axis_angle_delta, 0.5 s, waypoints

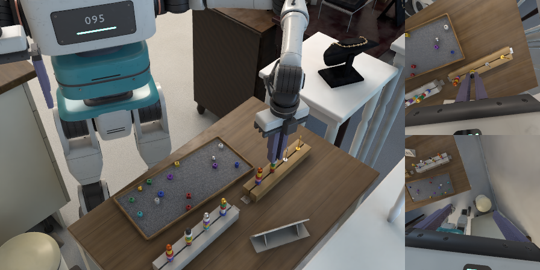R 426 -200 384, 0 0 -100, 0 -100 0, 128. L 480 383 97, 0 0 -100, -18 98 0, 12. Camera 1153 -35 966, -66 21 -72, 30 95 0

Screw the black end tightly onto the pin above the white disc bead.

right position: 0.0 0.0 0.0; rotation: 0.00 -0.14 -0.99 0.1
left position: 0.0 0.0 0.0; rotation: 0.00 0.01 -1.00 22.0; gripper: 2.7
